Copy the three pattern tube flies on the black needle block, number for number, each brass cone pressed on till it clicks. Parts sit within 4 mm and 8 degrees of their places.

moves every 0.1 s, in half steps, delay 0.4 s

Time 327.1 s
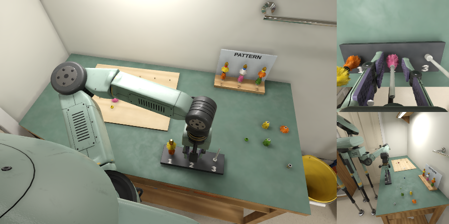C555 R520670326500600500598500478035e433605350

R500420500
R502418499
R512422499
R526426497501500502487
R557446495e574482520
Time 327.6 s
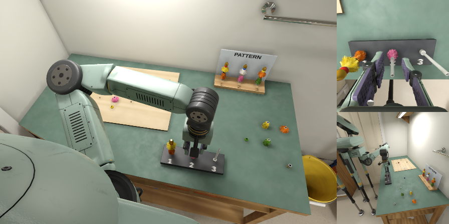C555 R520659326501600500598500478035e433601349

R585472492e599494529
R601500491498500501500e609496527
R603518491e613518528
R599530490e608528523
R599540490
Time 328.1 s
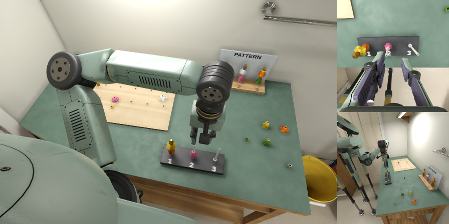C555 R527639325500600501598500478029e441593349

R599542490
R597544490
R595544491
R595546491
R597548490
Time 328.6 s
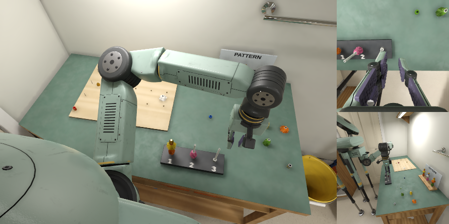C555 R553644323499600500598501478022e470596354

R597548490
R595548491
R593548492
R587550493
R581550493
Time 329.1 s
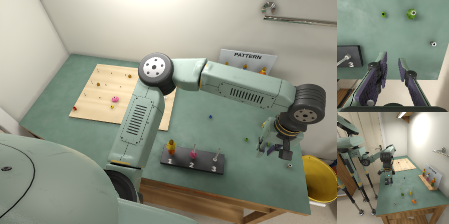C555 R579656320499600500598501478022e495601352

R561544494
R536534496
R517518502
R506506500501500498500
hold
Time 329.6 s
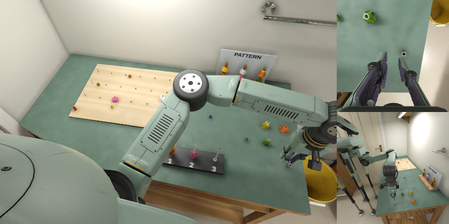C555 R603668318499600499598501478022e517609344

hold
R498518501
R498534501
R500532500
R500520500
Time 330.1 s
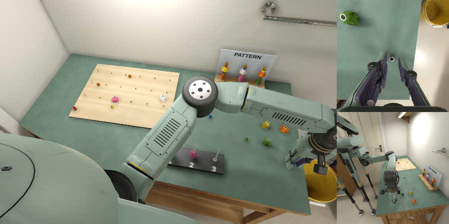C555 R608673317500600500598500478022e521612342

R499510498
R500506500
hold
hold
R500500500500500500478
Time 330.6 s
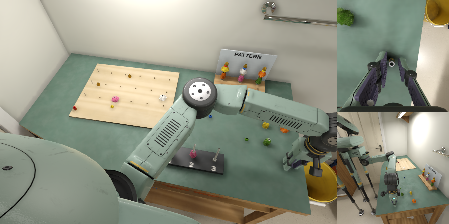C555 R608678317500600500598500478022e521615342

hold
hold
hold
hold
hold
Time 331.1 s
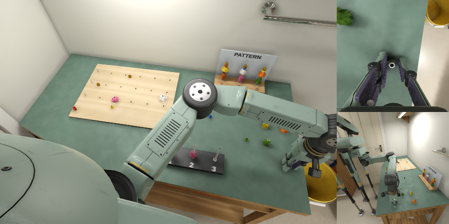C555 R608679317500600500598500478020e521615342

hold
hold
R500488500
R496474501
R478452502
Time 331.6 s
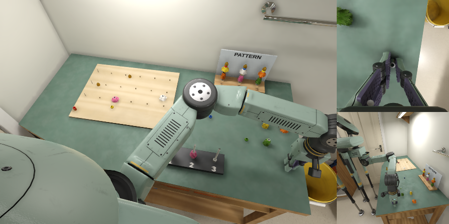C555 R608679317500600500598500478009e521615342

R455436504
R431430506
R413440509
R404450511
R399454511
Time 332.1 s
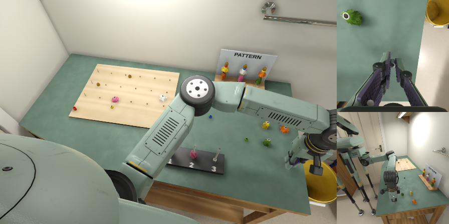C555 R604672318500600500598500478009e519612343

R395456510
R393460510
R393462510
R393464512
R395466512
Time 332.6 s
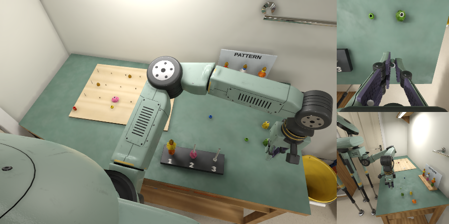C555 R580657320501600501598499478009e498602351

R393466510
R391466511
R391470511
R393478510
R397488511
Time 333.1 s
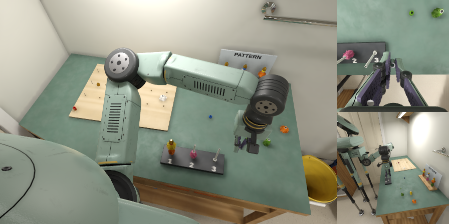C555 R552647323501600501598499478009e471598355

R425504508
R456516506
R480514503
hold
hold
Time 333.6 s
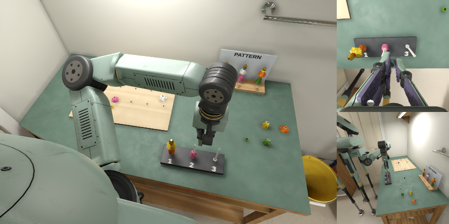C555 R525641325501600501598499478009e443601352

R500500500
R500502500
R499510498
R499518498e496502499
R500522500
R500518500
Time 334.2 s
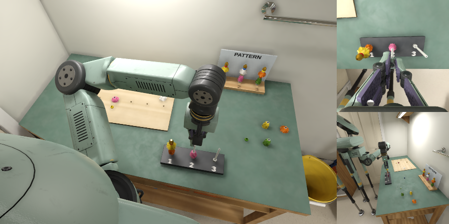C555 R521644326500600500598500478009e437603351

R500512500
R500508500
R500510500
R500512500
hold
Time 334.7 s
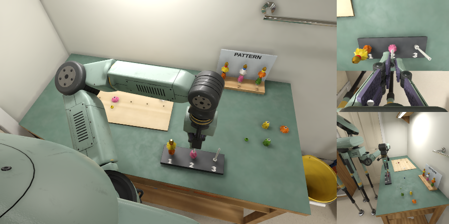C555 R521648326500600500598500478009e436605352

hold
hold
R498534501
R500564500
R500560500
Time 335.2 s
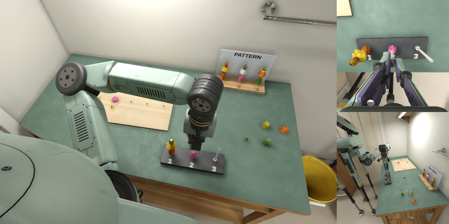C555 R521650326500600500598500478009e436606352

R500540500
R500522500
R500512500
R500506500
hold
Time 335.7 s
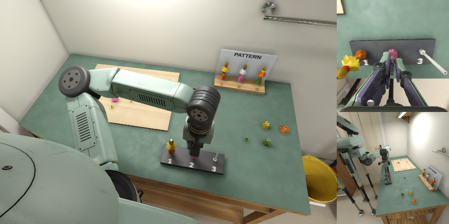C555 R520661326500600500598500478009e435610353

hold
R500502500500500500514
hold
hold
hold
hold
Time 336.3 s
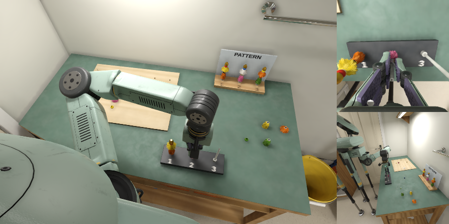C555 R520663326500600500598500478009e435612353

hold
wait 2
R500484500
R500470500
R500458500
R500452500
